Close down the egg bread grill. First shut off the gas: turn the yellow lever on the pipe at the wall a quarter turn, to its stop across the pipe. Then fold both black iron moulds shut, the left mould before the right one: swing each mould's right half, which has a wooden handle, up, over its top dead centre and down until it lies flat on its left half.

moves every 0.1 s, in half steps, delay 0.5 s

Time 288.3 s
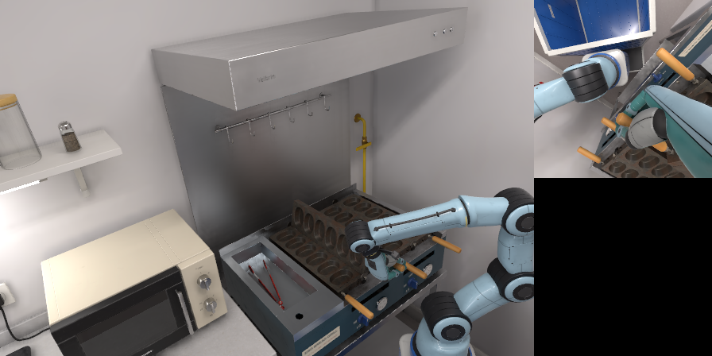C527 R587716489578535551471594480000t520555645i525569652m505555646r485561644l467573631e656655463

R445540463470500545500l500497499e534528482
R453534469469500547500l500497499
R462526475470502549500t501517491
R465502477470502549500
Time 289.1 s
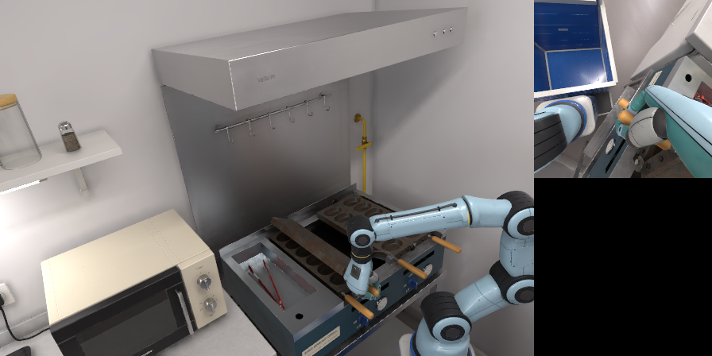C527 R563729473552579534435562456000t520559644i525570652m505555646r486558643l467570630e658657462

R487482494472502549500l501496499
R491496496475502545500
R492496497478502541500e509528410
R494494498481502536500e501518419
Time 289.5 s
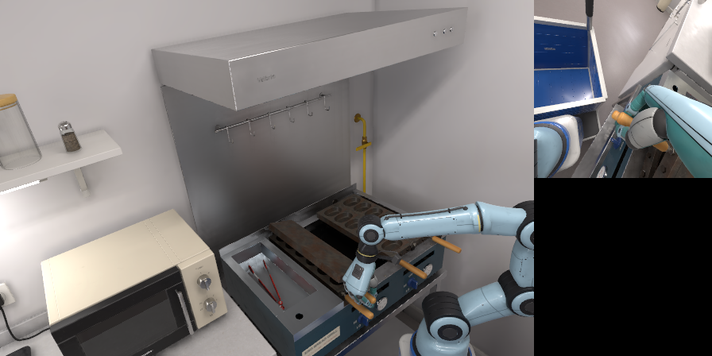C527 R558734470532593520423538448000t520557644i525570652m505554646r485560644l466572631e665663456

hold
R499482502494502516500
hold
hold
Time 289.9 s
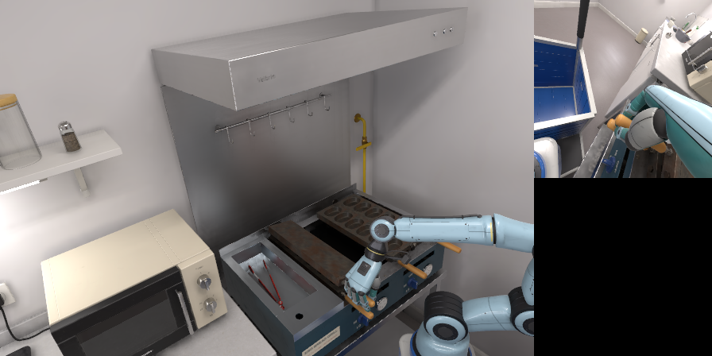C527 R555737468509600504418510444000t520552646i525568651m505555646r485561644l466573631e671670443

hold
R500480500t500520492i499481494m500497499l501496499
R500482500t500507497i500493498m500499499r500499500l500499500
R498482499t500499500i500499500m500501500r500501500l500501500
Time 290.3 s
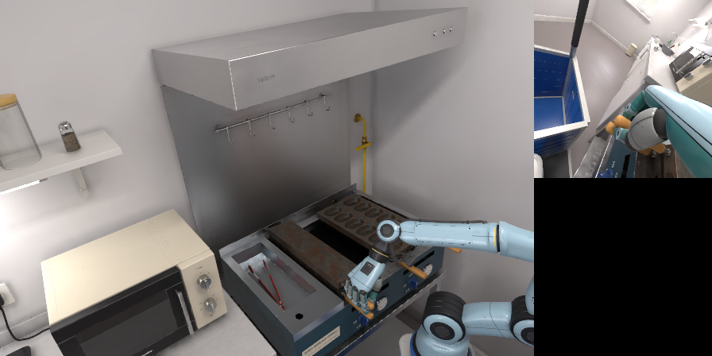C527 R554738468497600497417496444000t521550646i525568651m505556647r485562645l466574631e671672434

Ri500499499
R498482499m500502500r500500499l500501500
R497482498t500501499i499499499m500502500r500500499
Rt500499499i499502499m500504499r500502499l500503500
R495482497t499493500i499506499m500509501r501505499l500506499
R497470498t498488500i500509499m500516500r500512500l501507499
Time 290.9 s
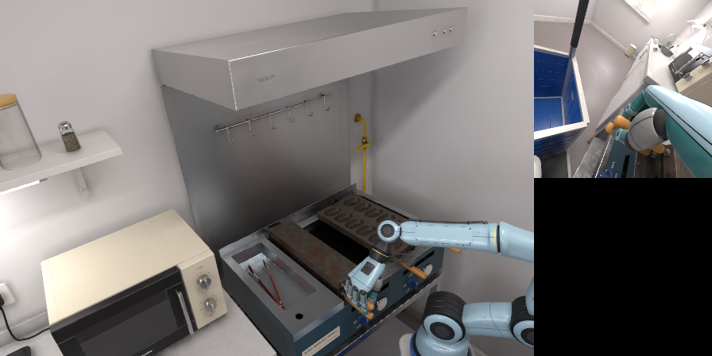C527 R554738468497600497417496444000t521548647i525570652m505556647r485564646l466575631e671672433

R503456499t497486500i501508499m500516499r501514499l501508499
R514438507501500498500t497484499i501507499m499518498r501510498l500508500
R524426514502500494500t499486500i501507499m499514499r501509498l500509500
R544416527508500484500t500494500m500503499r500503499l500506500
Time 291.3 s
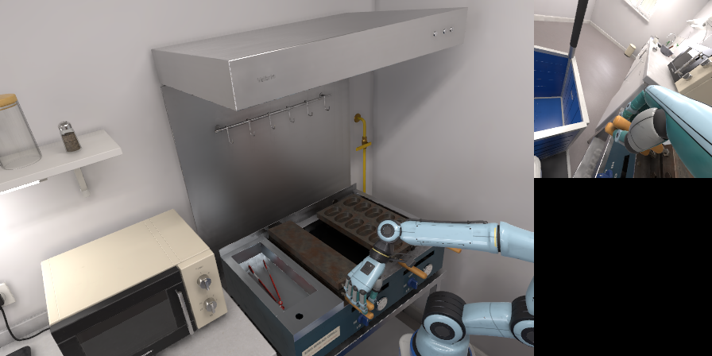C527 R554738468497600497417496445002t521545647i524571651m505559648r484567646l467577631e671672433

R562416541514500476500t501501501l500502500
R582432554519500467500t500504501m500497501l500499500
R593448562522500464500t500504500l500497500
R602466568523500462500
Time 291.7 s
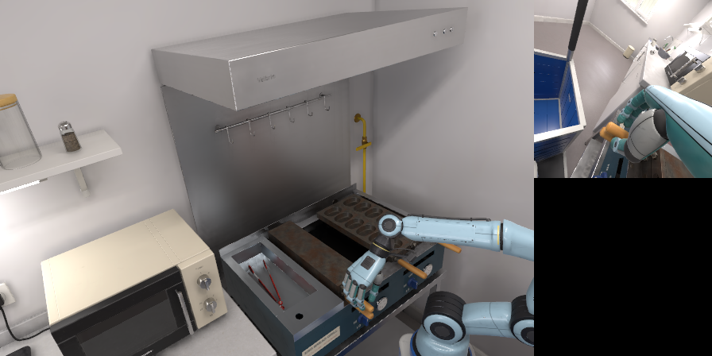C527 R554731468495600498417494445036t518528648i525580650m505583650r485584646l468586630e672671432

R605478570523500462500
R608488572521500461500
R610494573521500461500
R610500573523500462500
